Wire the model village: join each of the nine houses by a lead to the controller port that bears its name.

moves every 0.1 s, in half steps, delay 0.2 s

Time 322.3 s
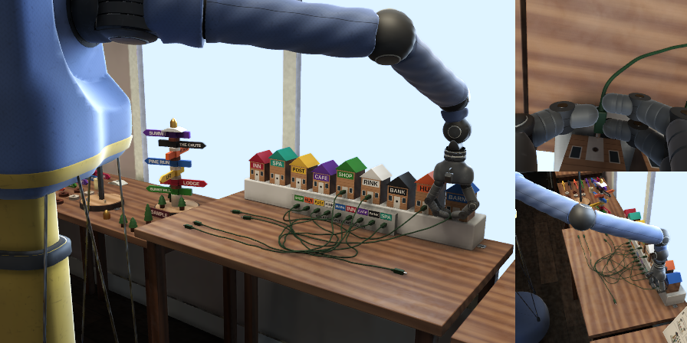C514 R645634637501600501417500556004t500485658i515510659m485513660e572501566

hold
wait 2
R504498505
R509500512
R508498516500498500500
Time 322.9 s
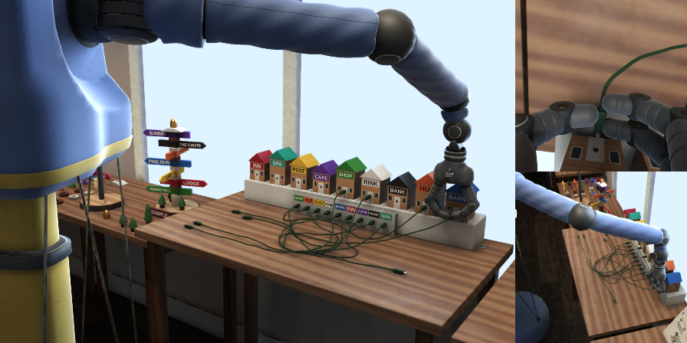C514 R646634638501600502417500556004t500485658i515510659m485513660e572502567

R506496515
R507494510
R505496509
R505496509
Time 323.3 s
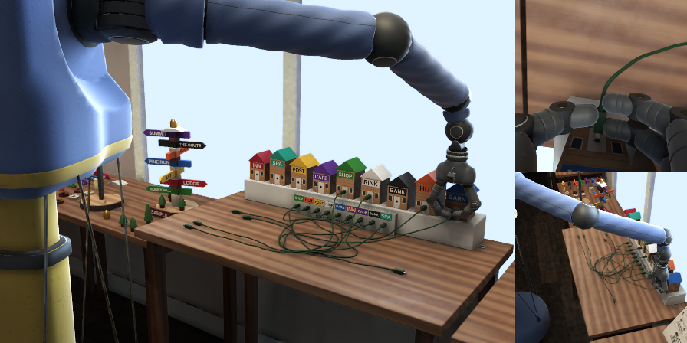C514 R648634641501600501417500555004t500485658i515510659m485513660e571503571

R507496510
R507496513
R509496515
R507496510
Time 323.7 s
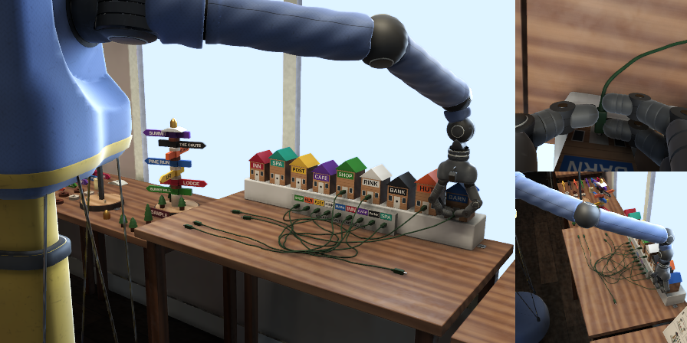C514 R650634642501600501417500555004t500486658i515510659m485513660e571504575

hold
hold
R500498503t500514491i500489494m500487493
R497498500t500505496i500497498m500495497
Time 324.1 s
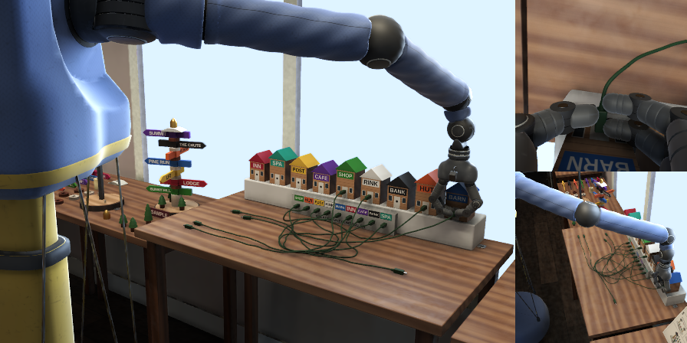C514 R650634643501600501417500555004t500486658i515511659m485514660e570505578

R497496498t500496499i500507500m500504499
R498496499t500492501i500510501m500507500
Rt500492501i500510501m500507500
R494492498i500506501m500506501
